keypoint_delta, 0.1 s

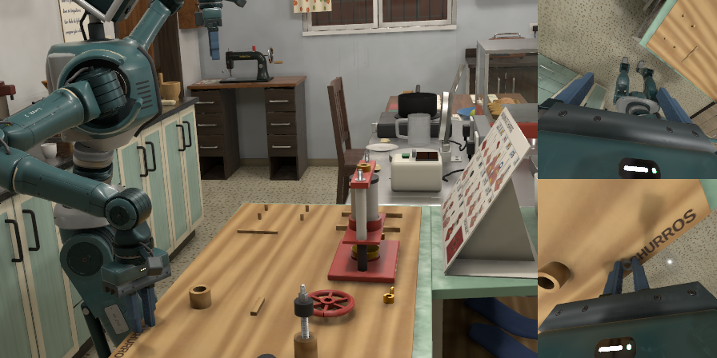R -252 540 1042, 1 100 -1, -68 0 -73, 18. L -156 148 1820, 0 100 0, 13 0 -99, 110. Base. Camera 1442, -2 27 96, 100 6 0

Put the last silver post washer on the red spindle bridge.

R500502500494500494505500506 L500500500
